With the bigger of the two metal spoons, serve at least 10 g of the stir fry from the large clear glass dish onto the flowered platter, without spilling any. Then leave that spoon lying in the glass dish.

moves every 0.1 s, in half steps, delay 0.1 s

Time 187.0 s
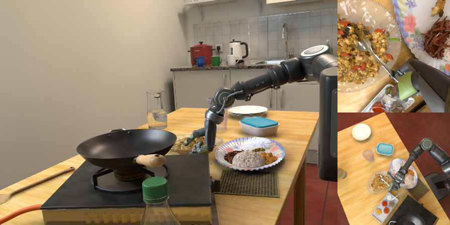C512 R514589517410541512538590481024t516530613i526569614m507570614r488546564l474544558e616522503

hold
hold
hold
hold
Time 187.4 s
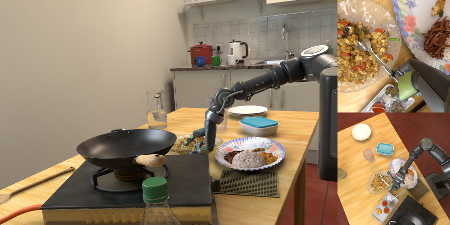C512 R514589517410541512538590481024t516530613i526569614m507570614r488546564l474544558e616522503

hold
hold
hold
hold
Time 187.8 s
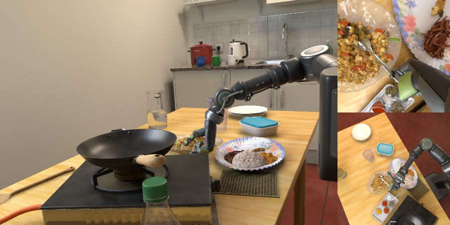C512 R514589517410541512538590481024t516530613i526569614m507570614r488546564l474544558e616522503

hold
hold
hold
hold
hold
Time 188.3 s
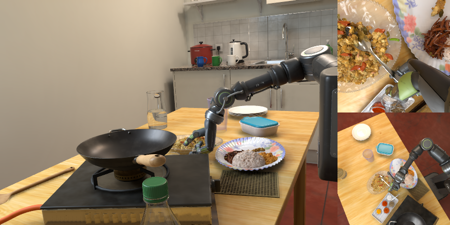C512 R514589517410541512538590481024t516530613i526569614m507570614r488546564l474544558e616522503

hold
hold
hold
hold
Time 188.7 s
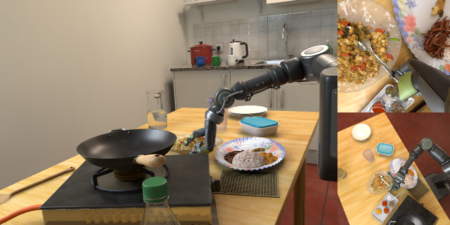C512 R514589517410541512538590481024t516530613i526569614m507570614r488546564l474544558e616522503

hold
hold
hold
hold
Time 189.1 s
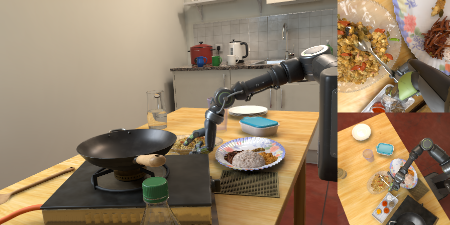C512 R514589517410541512538590481024t516530613i526569614m507570614r488546564l474544558e616522503

hold
hold
hold
hold
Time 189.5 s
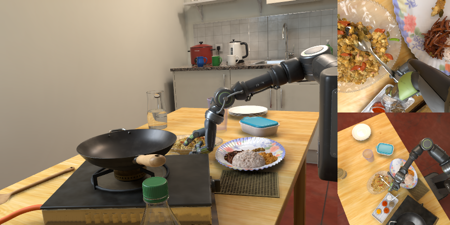C512 R514589517410541512538590481024t516530613i526569614m507570614r488546564l474544558e616522503

hold
hold
hold
hold
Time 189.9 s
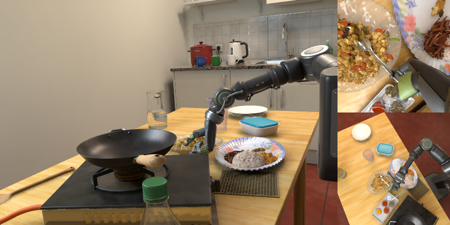C512 R514589517410541512538590481024t516530613i526569614m507570614r488546564l474544558e616522503

hold
hold
hold
hold
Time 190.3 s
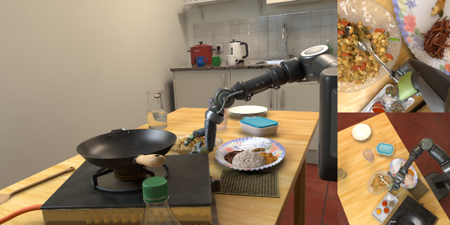C512 R514589517410541512538590481024t516530613i526569614m507570614r488546564l474544558e616522503

hold
hold
hold
hold
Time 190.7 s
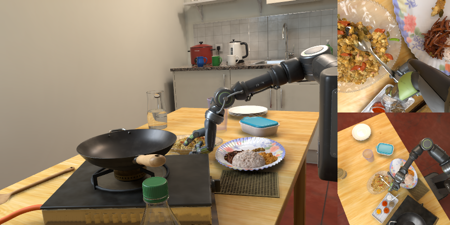C512 R514589517410541512538590481024t516530613i526569614m507570614r488546564l474544558e616522503

hold
hold
R499502497
R499506497
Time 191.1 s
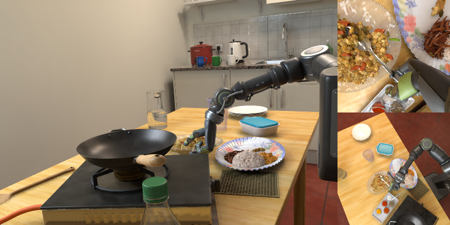C512 R514589517410541512538590481024t516530613i526569614m507570614r488546564l474544558e616522503

R501508498501500498500
R501508498
R504506498499498497500
R507504497499496497500
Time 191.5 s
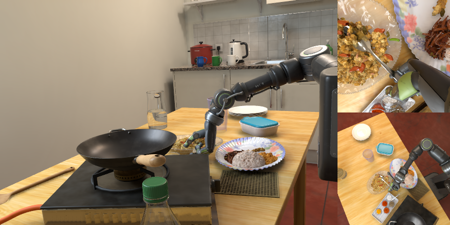C512 R514590517410541512539590482024t516530613i526569614m507570614r488546564l474544558e615522503

R512500496500496496500
R514498497500496496500
R514494497499494497500
R514492497499494497500
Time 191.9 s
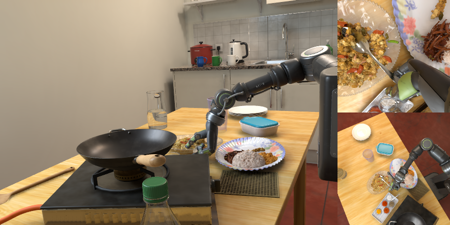C512 R516591517410543510541589483023t516530613i526569614m507569614r488546564l474544558e616522503

R511492498500494500500
R509492497502494501500
R506494499502496501500
hold
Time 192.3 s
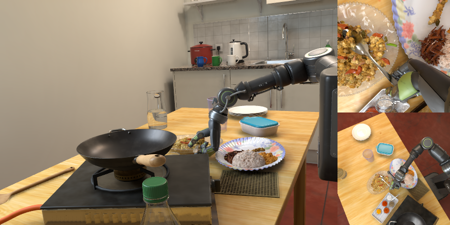C512 R518590517410544506542589484024t516530613i526569614m507570614r488546564l474544558e619524503

hold
R499500497
hold
hold
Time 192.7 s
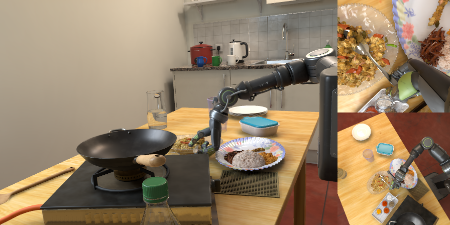C512 R518589517410544506543589485024t516530613i526569614m507570614r488546564l474544558e620524503

hold
hold
hold
R501498498
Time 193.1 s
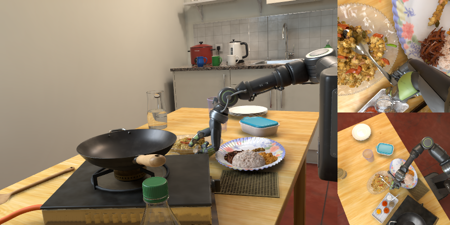C512 R518590517410544506543589485024t516530613i526569614m507570614r488546564l474544558e620524503

R504496498t500501501i500497500m500497500
Rt500503500i500495499m500495500
Rt500504500m500495500
Rt500505500m500495500
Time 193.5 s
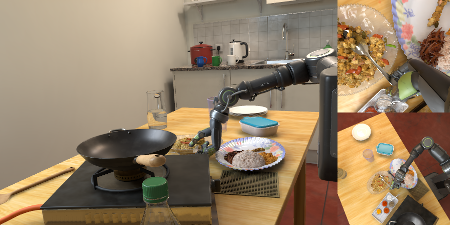C512 R519589517410544506543589485021t516531613i526567613m507568614r488546564l474544558e620524503

Rt500504500m500495500
Rt500504500i500501500m500495500
Rt500504500i500506501m500494500
Rt500504500m500494500
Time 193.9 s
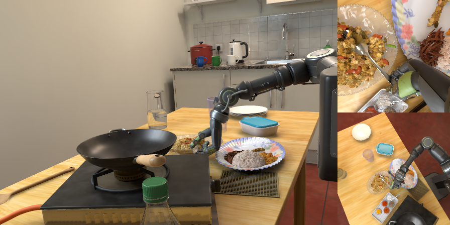C512 R519589517410544506543589485012t516535613i526564613m507562615r488546564l474544558e620524503

Rt500504500m500494500
Rt500505500i499503500
Rt500505500m500498499
Rt500504498i499500500m499497498
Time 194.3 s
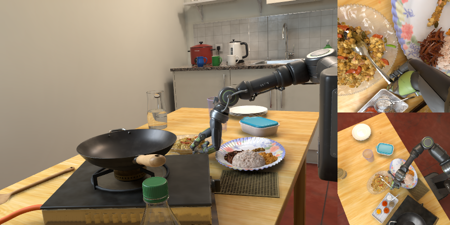C512 R519589517410544506543589485008t516539614i526570614m507557615r488546564l474544558e620524503

Rt501508497i500498500m499495497r500500498l500500499
Rt501509496i500496500m499493497l500500498
Rr500500498l501500498
Rr500500498l501500498
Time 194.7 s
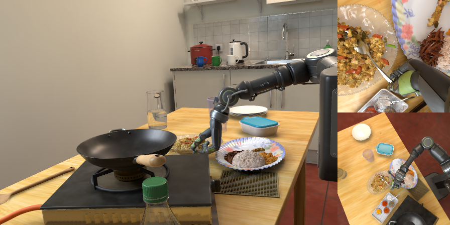C512 R519589517410544506543589485005t516541613i525569614m507556614r488547562l474544557e620524503

Rt501508497i500498500m499492497r500500498l501500498
Rt501509497i500498500r500500498l500500498
Rr500500498l500500498
hold
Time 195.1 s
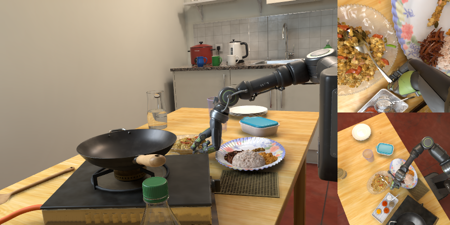C512 R519589517410544506543589485004t516541613i525567613m507556615r488547560l475544554e620524503

Rr500500498l500500498
hold
hold
Rr500500498l500501499
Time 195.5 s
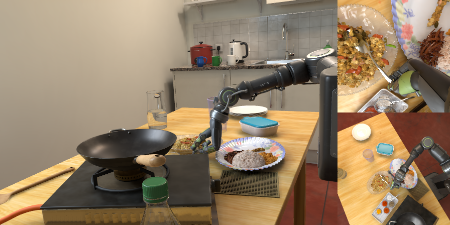C512 R519589517410544506543589485003t516541613i525566613m508556615r488547558l475544552e620524503

hold
hold
hold
R501502498t501506498m499495498
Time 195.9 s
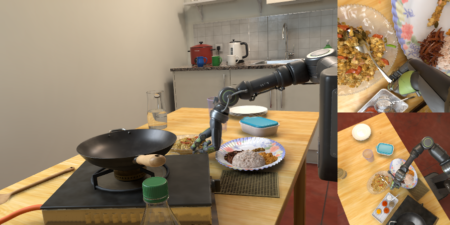C512 R519589517410544506543589485003t516541613i525566613m508556615r488547556l475545551e620524503

R501504498t500501500m500499500
Rt500499500i500501500m500501500
Rt500498500i500502501m500501500
Rt500498499i500503500m500502499
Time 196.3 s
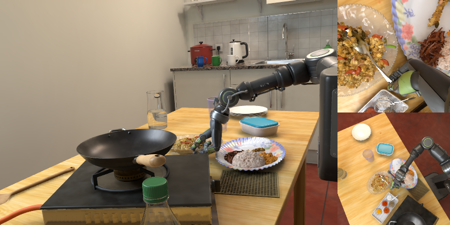C512 R519590517410544506543589485005t516540613i525566613m508557615r488547556l475545551e620524503

Rt500497499i500504500m500503499
Rt500494500i500506501m500509500r500500502l500500501
Ri500506501m500510500r500500503l500499503
Rt500495501i501503500m499508500
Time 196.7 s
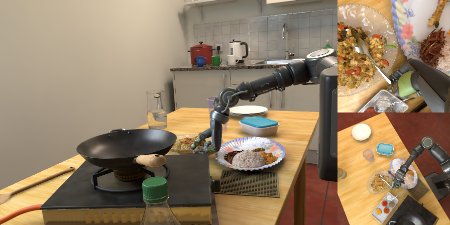C512 R519590517410544506543589485008t516538612i525566613m508559614r488547556l475545551e620524503

Ri500499500l500499505
Ri500497500r500499503
Ri500499500
R502500497
